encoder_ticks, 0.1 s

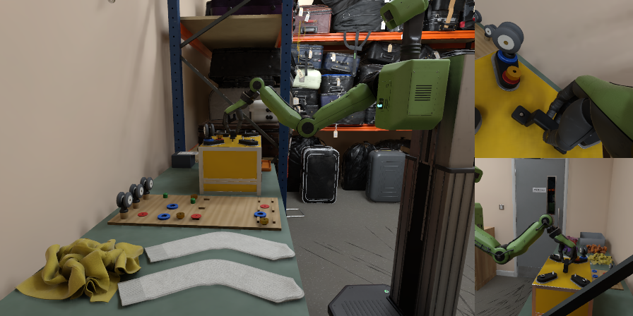R joints 54 6 81 -98 -1, 686 -224 246, 0 -7 -100, 100 -8 0, 17, tips 15 30 124, 24 62 125, 7 61 125, -10 43 56. Torso joints 712. Base. Camera 715 1088 391, -4 -98 -20, -100 4 0
2664,2121,2970,930,2041,17,15,30,124,24,62,125,7,61,125,-10,43,56,712,0,0,2048

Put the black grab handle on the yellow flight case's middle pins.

2659,2122,2972,934,2041,2,16,57,114,22,49,120,5,48,119,-10,43,56,712,0,0,2048
